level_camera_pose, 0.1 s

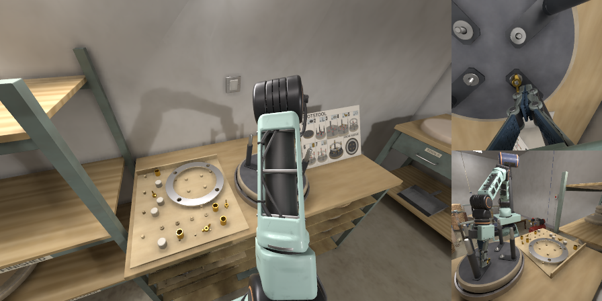R 261 576 685, 12 96 25, -63 -12 77, 0. Base. Camera 679, 0 61 79, 100 0 0
R565644421512596525437488577000 B500500500

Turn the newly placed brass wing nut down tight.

R570644416512596525437487577000
